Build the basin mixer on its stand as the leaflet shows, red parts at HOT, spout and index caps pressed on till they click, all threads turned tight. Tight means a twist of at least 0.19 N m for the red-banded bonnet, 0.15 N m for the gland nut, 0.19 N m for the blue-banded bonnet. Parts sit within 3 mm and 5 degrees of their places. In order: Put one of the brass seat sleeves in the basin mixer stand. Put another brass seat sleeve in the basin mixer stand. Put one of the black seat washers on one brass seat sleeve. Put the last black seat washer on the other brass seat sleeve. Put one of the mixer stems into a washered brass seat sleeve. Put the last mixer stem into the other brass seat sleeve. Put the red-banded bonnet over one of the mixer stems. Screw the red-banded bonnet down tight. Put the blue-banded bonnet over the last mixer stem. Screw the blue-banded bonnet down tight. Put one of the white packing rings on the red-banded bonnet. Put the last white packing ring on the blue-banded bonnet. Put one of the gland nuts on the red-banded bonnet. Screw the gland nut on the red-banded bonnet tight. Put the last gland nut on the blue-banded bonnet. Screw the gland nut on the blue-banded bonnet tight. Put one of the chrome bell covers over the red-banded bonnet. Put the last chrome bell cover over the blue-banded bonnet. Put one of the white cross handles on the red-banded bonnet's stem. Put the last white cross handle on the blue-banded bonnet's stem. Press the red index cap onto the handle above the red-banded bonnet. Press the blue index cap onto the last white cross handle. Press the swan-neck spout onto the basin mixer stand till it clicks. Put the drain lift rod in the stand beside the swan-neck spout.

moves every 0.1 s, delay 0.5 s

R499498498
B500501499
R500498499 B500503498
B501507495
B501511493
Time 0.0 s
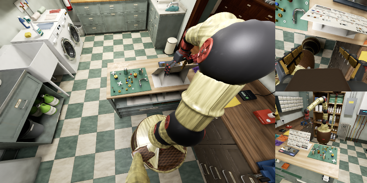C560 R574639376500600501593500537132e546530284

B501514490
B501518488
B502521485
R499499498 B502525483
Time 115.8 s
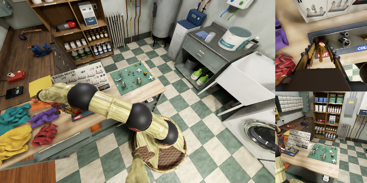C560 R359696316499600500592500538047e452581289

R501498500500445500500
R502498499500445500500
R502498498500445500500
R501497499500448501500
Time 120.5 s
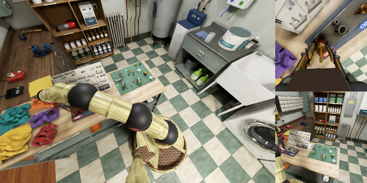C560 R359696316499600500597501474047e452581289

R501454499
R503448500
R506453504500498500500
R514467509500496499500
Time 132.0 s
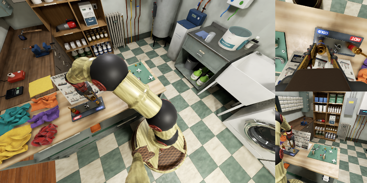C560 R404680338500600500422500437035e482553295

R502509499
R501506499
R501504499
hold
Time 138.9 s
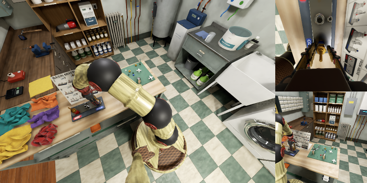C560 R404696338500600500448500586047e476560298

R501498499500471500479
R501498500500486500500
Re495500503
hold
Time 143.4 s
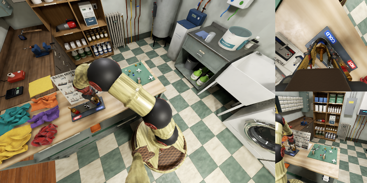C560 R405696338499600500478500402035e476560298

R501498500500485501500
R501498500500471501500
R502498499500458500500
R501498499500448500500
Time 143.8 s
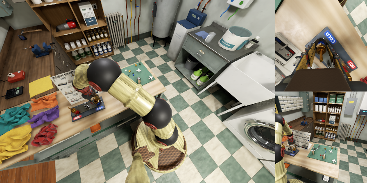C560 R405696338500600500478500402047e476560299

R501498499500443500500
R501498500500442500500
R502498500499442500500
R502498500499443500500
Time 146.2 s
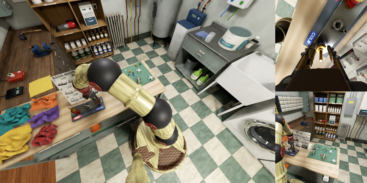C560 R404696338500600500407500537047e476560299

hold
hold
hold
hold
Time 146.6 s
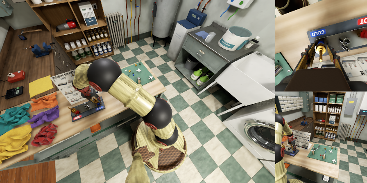C560 R405696338500600500404500473047e476560298

hold
hold
hold
R501498500500502500500
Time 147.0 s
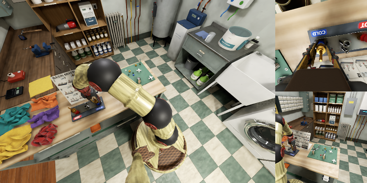C560 R404696338500600500405500470035e476560298

R501498500500514500500
R501498499500529500500
R501498499500543500500
R501498499501553500500
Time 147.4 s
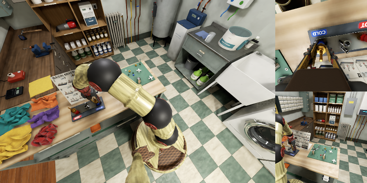C560 R404696338500600500405500470035e476561298

R501498499501557500500
R501498500501558500500
R501498500500558500500
R501498500500558500500
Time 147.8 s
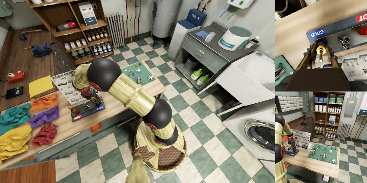C560 R404696338500600500400500491035e476561299

R501498500500557500500
R501498500500557499500
R501498499501558499500
R501498499501558500500
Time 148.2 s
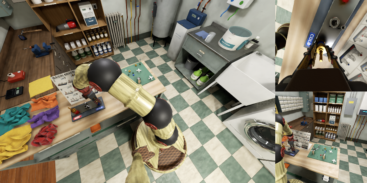C560 R404696338500600500435500576035e476560299

R501498500501558500500
R501498500501558500500
R501498500501558500500
R501498500501558500500
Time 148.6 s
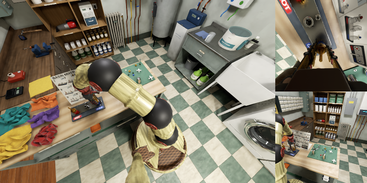C560 R404696338499600500505500600035e476561299

R501498500501558499500
R501498499501557499500
R501498499501557499500
R501498499501558499500
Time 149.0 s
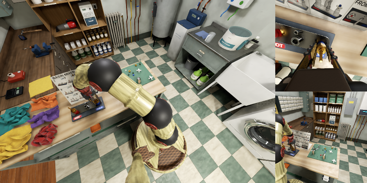C560 R404696338499600500580501560035e476561299

R501498499500558499500
R501498500500558500500
R501498500500557500500
R501498499500554500500
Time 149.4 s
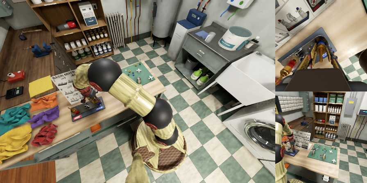C560 R404696338499600500597501477035e476561299

R501498499500543499500
R501498499500529499500
R501498499500515500500
hold
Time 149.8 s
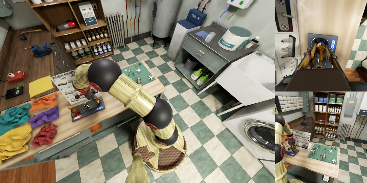C560 R404696338500600500545500411035e476561298

hold
R501498499500500500512
hold
hold
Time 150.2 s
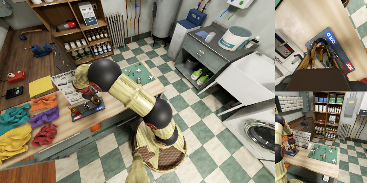C560 R404696338500600500482500402035e476561298

hold
hold
hold
hold
R502498500
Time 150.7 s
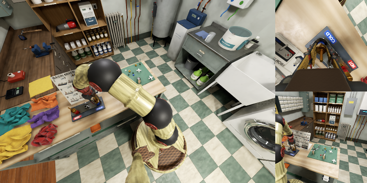C560 R404696338500600500477500403035e476561298

R502498500500497500500
R502498500500485500500
R501498499500471500500
R501498499500458500500
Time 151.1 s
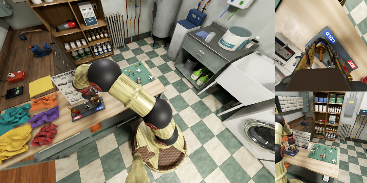C560 R404696338500600500477500403047e476561298

R501498499500448501500
R501498500500443501500
R502498500500442500500
R502499499500442500500
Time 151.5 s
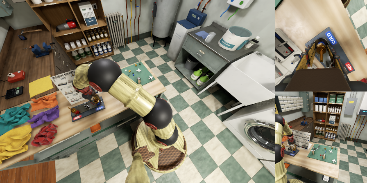C560 R405696338500600500493500400047e476561299

R501499499499442500500
R501498500499443500500
R502498500500443500500
R502498499500442500500
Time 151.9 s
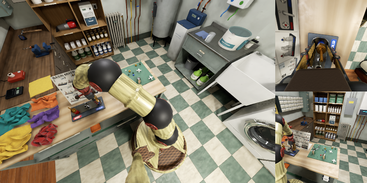C560 R404696338500600500566501425047e476561298

R501498499500442500500
R501498500499443501500
R501498500499443500500
R502498500500442500500
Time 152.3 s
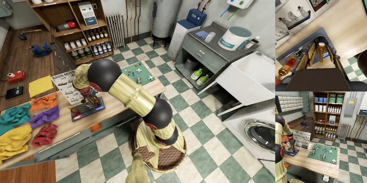C560 R404696338500600500600500502047e476561298

R501498499500442500500
R501498499500443501500
R501498499500443501500
R502498499500442500500
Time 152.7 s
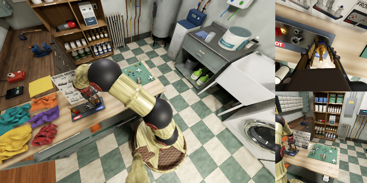C560 R404696338500600500563501578047e476561299

R502498499500442500500
R501498499499443500500
R501498500499443500500
R501499500500443501500
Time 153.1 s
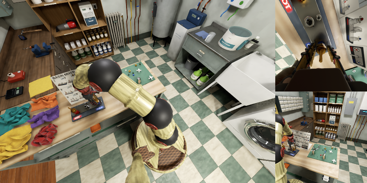C560 R404696338499600500480500598047e476561299

R502499499500445501500
R502498499500457500500
R501497499500472500479
R501498499500486500500
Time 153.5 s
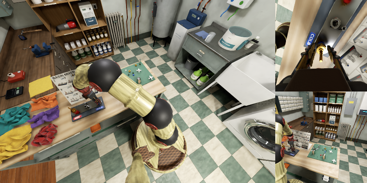C560 R404696338500600499412501548047e476561299

hold
hold
hold
hold
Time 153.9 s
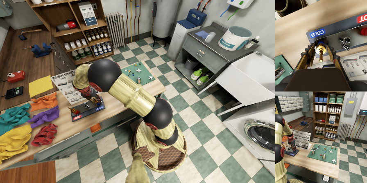C560 R404696338500600500402500478047e476561298

hold
hold
R501498500500502500500
R501498500500513500500
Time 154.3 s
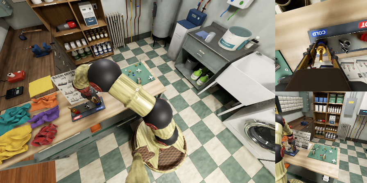C560 R405696338500600500404500471035e476561298

R501498500500527500500
R501498500500541500500
R501498500501550500500
R501498500501554500500
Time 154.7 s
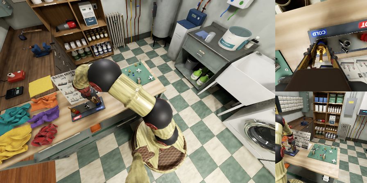C560 R404696338500600500404500471035e476561298

R501498500501555500500
R501498500501555500500
R501498500501555500500
R501498500501555499500
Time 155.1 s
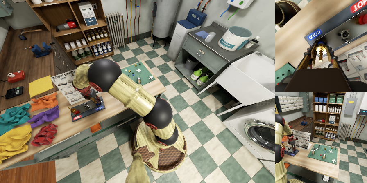C560 R404696338500600499402500518035e476561299

R501498500501555499500
R502498500501555500500
R502498500500555500500
R502498499501554500500
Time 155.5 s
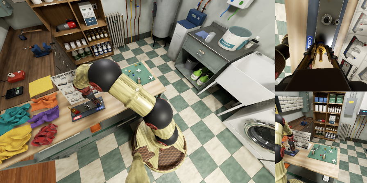C560 R404696338499600499447500585035e476561299

R502498499501551500500
R502498499501540500500
R502498499501528500500
R501498499500515500500
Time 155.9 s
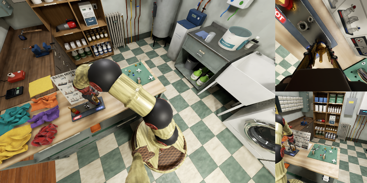C560 R404696338500600500527501596035e476561299

hold
hold
hold
hold
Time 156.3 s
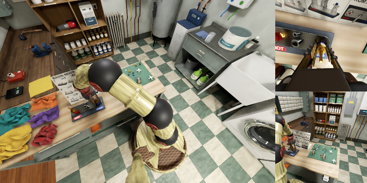C560 R405696338499600500580500560036e477561298

R502498499500503500510
Re491500504
hold
hold
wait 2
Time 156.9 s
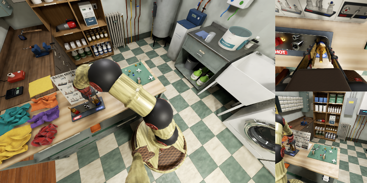C560 R404696338499600500584501554036e476561298

R501498500500501500500
hold
hold
R501486499
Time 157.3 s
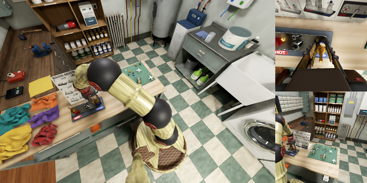C560 R405696338499600500585501553044e476560298

R501471499
R501454500
R502446500
R504450504
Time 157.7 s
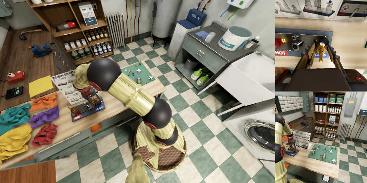C560 R405696338500600500586500552047e476560299

R509463510
R517479522
R525491533500500499484
R533505541
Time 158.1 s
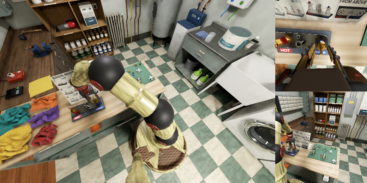C560 R405686338499600500586501552047e480555296

R537513545500500500500
R539519546
R539521546
R538522546
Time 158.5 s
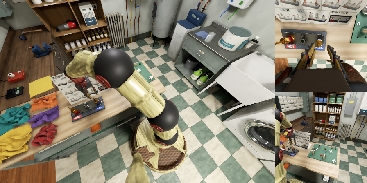C560 R408669343499600500586501552047e487549296

R537520546
R536518544
R533513540
R525507530
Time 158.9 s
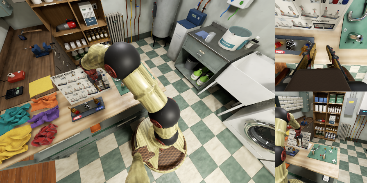C560 R423675362499600499586501552036e492551304

R516501519
R508499507
R503499501
hold
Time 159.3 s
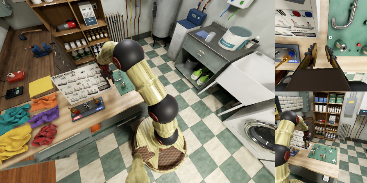C560 R440685384499600499586501552031e496557318

hold
R500506500
R500516500
R500528499
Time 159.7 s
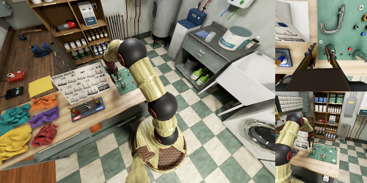C560 R446687391500600500586501552031e497558321

R500535499
R501534499
R501527499
R502517499
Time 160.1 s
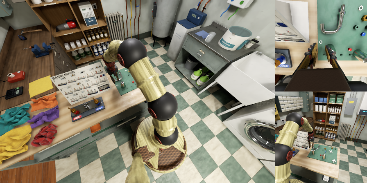C560 R446689392500600500586500552031e496560323

R502510498
R502503499
hold
R501500499
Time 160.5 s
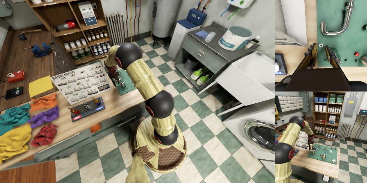C560 R445702391500600500586500552031e493566326

R501500499500500500478
hold
hold
hold
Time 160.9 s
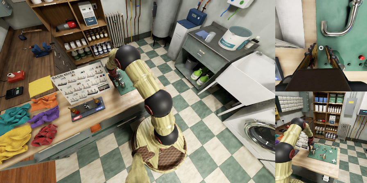C560 R445708391500600500586500552031e492569328

hold
hold
hold
hold
hold
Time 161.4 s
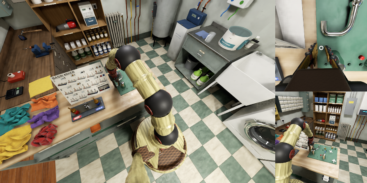C560 R445708392500600500586500552022e492569328

hold
R500488498
R497475495
R487461488
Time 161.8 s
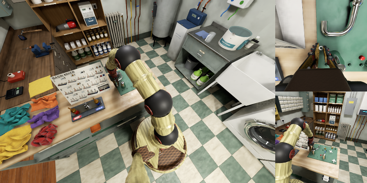C560 R445708391500600500585500552015e492569328

R478456479
R468457472
R463463467499500500500
R461469464
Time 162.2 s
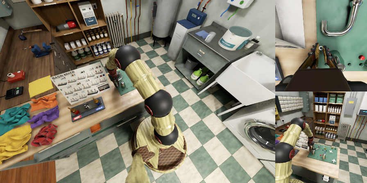C560 R445705391500600500586500552015e493566325

R459472463
R458476461
R457479460
R456481460
